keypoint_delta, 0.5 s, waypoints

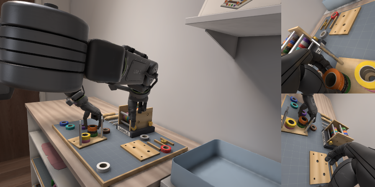R -14 211 592, 0 100 0, -8 0 100, 53, tips 12 6 105, 20 72 105, 6 72 105, -8 34 55, -18 33 50. L -202 331 814, 0 100 0, -99 0 -16, 38, tips 13 -12 104, 20 -63 105, 5 -62 105, -8 -35 48, -18 -34 43. Base. Camera 401, 1 20 98, 100 -6 0

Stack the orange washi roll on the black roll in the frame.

R500500500501500495500500504t500499500i500500500m500500500r500500500l500500500 L500500500493500499507500501t500504500i500496500m500496500r500501500l500500500
